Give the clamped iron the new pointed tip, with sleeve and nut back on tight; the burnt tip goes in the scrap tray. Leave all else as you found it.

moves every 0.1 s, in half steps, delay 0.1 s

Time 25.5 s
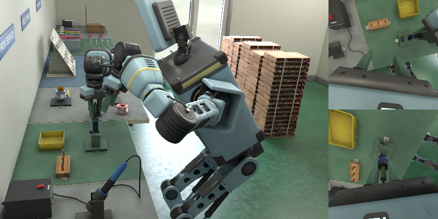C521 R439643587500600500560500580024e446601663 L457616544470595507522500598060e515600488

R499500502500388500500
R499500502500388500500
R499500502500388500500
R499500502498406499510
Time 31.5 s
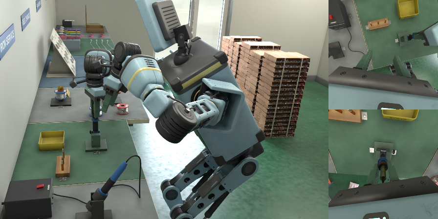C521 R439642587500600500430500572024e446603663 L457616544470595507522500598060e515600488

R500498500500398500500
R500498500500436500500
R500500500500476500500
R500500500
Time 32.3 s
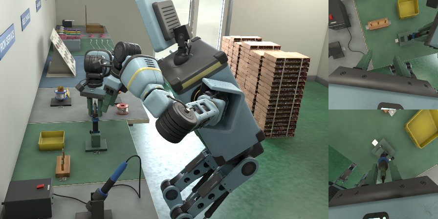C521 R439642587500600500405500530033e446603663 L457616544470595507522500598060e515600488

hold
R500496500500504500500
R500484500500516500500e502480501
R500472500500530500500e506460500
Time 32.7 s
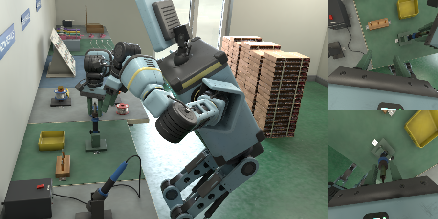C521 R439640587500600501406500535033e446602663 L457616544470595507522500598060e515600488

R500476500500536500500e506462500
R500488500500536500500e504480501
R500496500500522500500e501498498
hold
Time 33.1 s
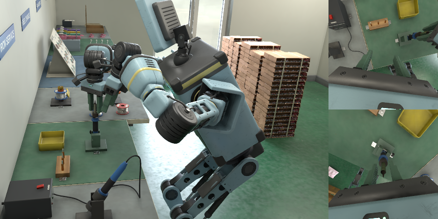C521 R439637587500600501417499556033e447597663 L457616544470595507522500598060e515601488

hold
R500500500500500500467
hold
hold
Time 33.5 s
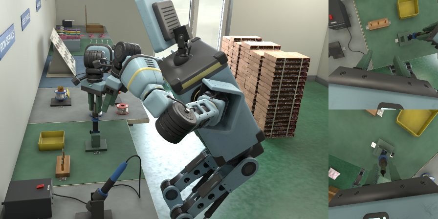C521 R439637587500600501417499556011e447597663 L457616544470595507522500598060e515601488

hold
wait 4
R500496500500498500500
R500494500500494500500
R500492500498484499500
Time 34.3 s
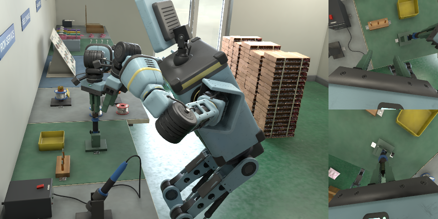C521 R439636587500600501416499554011e447597663 L457616544470595507522500598060e515601488

R500494500498474499500
R500494500500472500500
R500494500502476501500
R500496500500486500500
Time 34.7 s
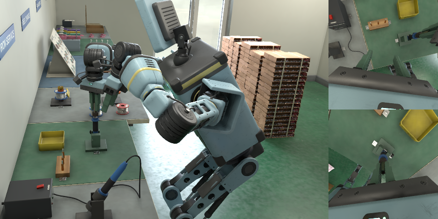C521 R439635587500600501407500538011e447597663 L457616544470595507522500598060e515601488

R500498500
hold
hold
R500476500
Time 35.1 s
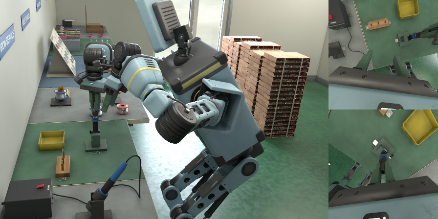C521 R439635587500600500407500536011e447597663 L457616544470595507522500598060e515601488

R500450500
R501424498e519444493
R501414502499502502500e524428496
R497418524496506505500
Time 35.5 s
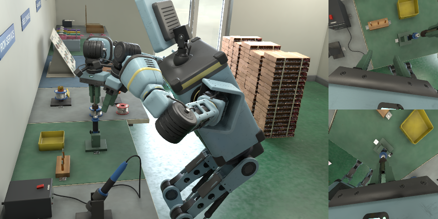C521 R439620587500600500407500536011e451586662 L457616544470595507522500598060e515600488

R490440549494512507500 L499502504500500500496
R482468578491520510500 L491504524
R479492598488526513500 L484504550500500500490
R476504606487528515500 L477506575
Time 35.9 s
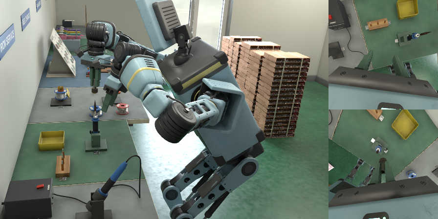C521 R435612603491599494413495549011e449582679 L455616549470595507522500598048e511600491

R478504606487528515500 L470508591500500500493
R479504602488528513500e512508618 L468508597
R479504598488526513500 L468508597500500500493
R484502581490520512500 L469508595
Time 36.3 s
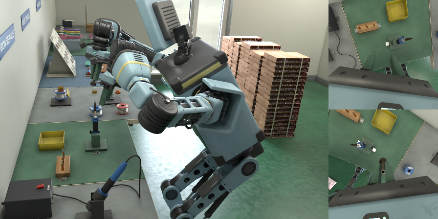C521 R430613625478597487426492567011e451585705 L448618569470595506522501598034e496597503

R488502557493514509500 L470508591502500501496e448482566
R494500529497508503500 L476506572e461484556
L484504550
R501500498502500501500 L493502525500502500500
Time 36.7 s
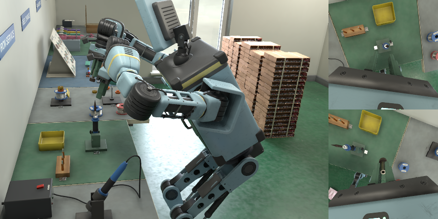C521 R428613633473595486431491572011e453587714 L443619585470595506522500598030e487594516

hold
L500500500
hold
hold
L494520498500498500497
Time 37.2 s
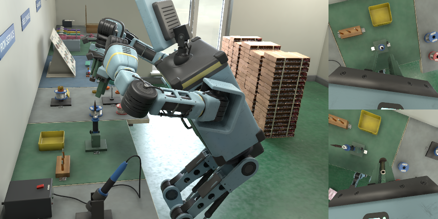C521 R428613633473595486431490572011e453586713 L442620587470595507523500597030e486594517

L486540498498498499494
L482550499
L483550501
L485546502
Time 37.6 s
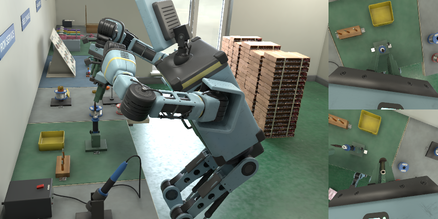C521 R428613633473595486431490572011e453586713 L439628587470595505522501598024e485599517

L489536501
L493520502
L498506501500500500497
L500500500500500500497
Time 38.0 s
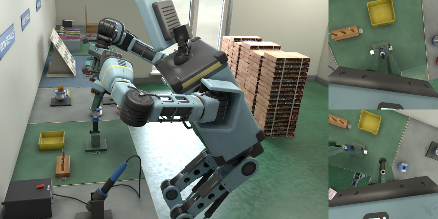C521 R428613633473595486431490572011e453586713 L437635587470595505522501598021e484602517

L500500500500500500479
hold
L500500500
hold
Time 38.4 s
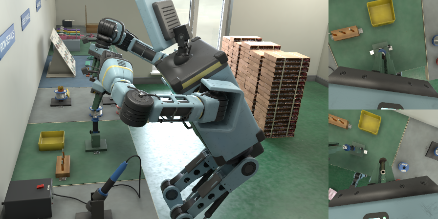C521 R428613633473595486431490572011e453586713 L437635587470595505522501598008e484602517

hold
hold
L500478500
L496458501
L475458501499506502500
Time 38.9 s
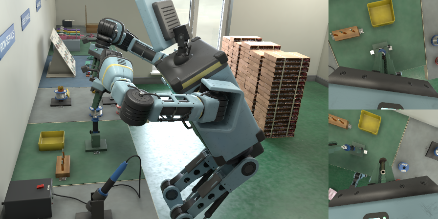C521 R429613633473595486431490572011e453586713 L437629587470595506522501597008e484600517

L444470501501512504500
L419492500503520505500
L405514498505524505500
L413546500502526507500
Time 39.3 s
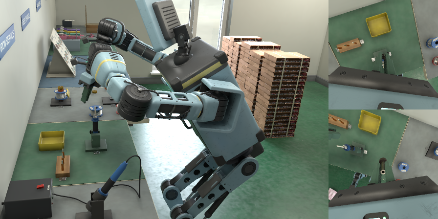C521 R428613633473595486431490572011e453586713 L421628587469594512535500594008e481601522

L425568500502524507500
L435582502502524507500
L437586501504524507500
L439588502503524505500
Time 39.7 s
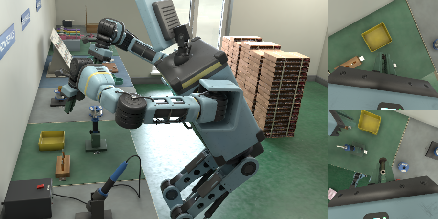C521 R429613633473595486431490572011e453586713 L406644587468593519551500586008e478611525

L444584501503522505500
L454566502503518505500
L468548501503512505500
L483526501501506502500
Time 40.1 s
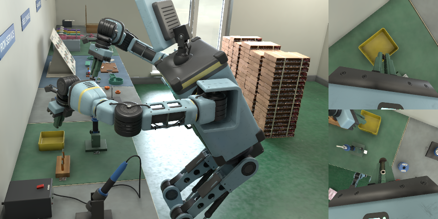C521 R428613633473595486431490572011e453586713 L396660587468591526563500578008e477619530

hold
hold
hold
L497526495
L494554492500498500500
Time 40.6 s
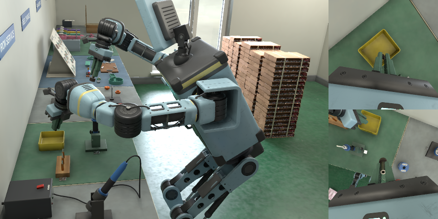C521 R429613633473595486431490572011e453586713 L396662586468591526563500578008e476621530

L493568490
L494564490500498500500
L495552495
L499534498500500500518
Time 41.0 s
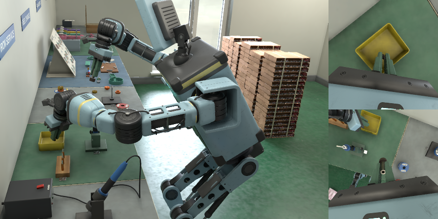C521 R428613633473595486431490572011e453586713 L394676584468591525562500579008e477627531

L500516500
hold
hold
hold
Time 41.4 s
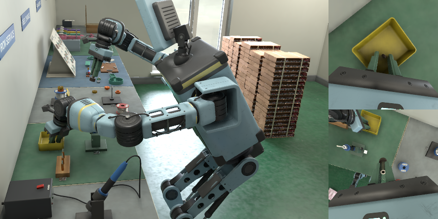C521 R429613633473595486431490572011e453586713 L394677584468591525562500578026e477628531

hold
hold
L500478500
L502450499
